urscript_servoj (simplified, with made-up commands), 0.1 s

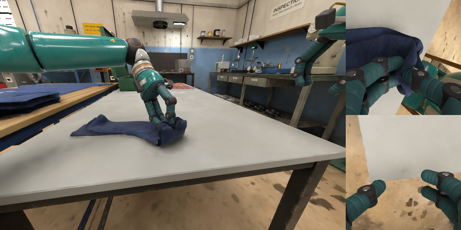R joints 91 98 -54 118 95 -83 35, 480 -339 146, 18 1 -98, 97 18 18, 44, tips 0 -31 146, 12 30 146, -12 30 147. L joints 91 41 -55 78 -66 90 -83, 467 8 50, -51 -45 -73, -54 -50 68, 0, tips 0 5 141, 12 -7 144, -12 -6 145. Torso joints 371. Base. Head 0 20. Camera 187 0 174, 94 0 -34, 0 -100 0
right: servoj([1.5908, 1.7023, -0.9427, 2.0550, 1.6605, -1.4526, 0.6180])
right: rq_move(166)
right: set_thumb([0.000, -0.031, 0.146])
right: set_index([0.012, 0.030, 0.146])
right: set_middle([-0.012, 0.030, 0.147])
left: servoj([1.5895, 0.7160, -0.9677, 1.3655, -1.1596, 1.5734, -1.4550])
left: rq_move(255)
left: set_thumb([0.000, 0.005, 0.141])
left: set_index([0.012, -0.007, 0.144])
left: set_middle([-0.012, -0.006, 0.145])
set_torso([0.371])
set_base([0.000, 0.000, 0.0000])
set_head([0.0004, 0.3483])

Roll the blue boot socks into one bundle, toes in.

left: servoj([1.5837, 0.7063, -0.9610, 1.3326, -1.1383, 1.5877, -1.4756])
left: set_thumb([0.000, -0.014, 0.130])
left: set_index([0.012, 0.010, 0.136])
left: set_middle([-0.012, 0.011, 0.136])
set_head([0.0021, 0.3492])
